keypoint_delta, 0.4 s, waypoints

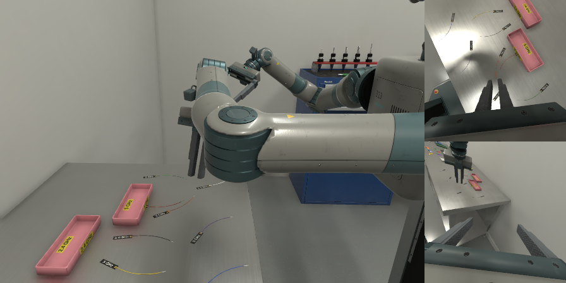R 35 245 1141, -69 49 -54, -70 -25 67, 128. L -41 356 691, -16 95 -27, -93 -5 37, 16. Camera 425, 0 36 93, 100 0 0

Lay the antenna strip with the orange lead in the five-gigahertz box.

R500500500500501500500500500 L473555458539514565538511563
